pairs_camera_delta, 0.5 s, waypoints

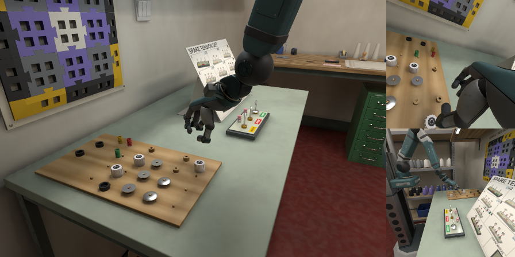R 3 26 632, -24 93 28, -49 -37 79, 23, tips 17 21 106, 17 74 108, 7 44 74. Base. Camera 375, 0 -91 -42

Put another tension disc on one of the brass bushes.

position x=-63 y=+68 z=-66 rotation rx=-1.0 ry=-10.7 rz=-3.5 grip=+1 thumb thumb_x=-1 thumb_y=+0 thumb_z=+1 index index_x=+0 index_y=+0 index_z=+0 middle middle_x=+0 middle_y=+0 middle_z=+0 | base forward=+0 left=+0 turn_left=+0.0
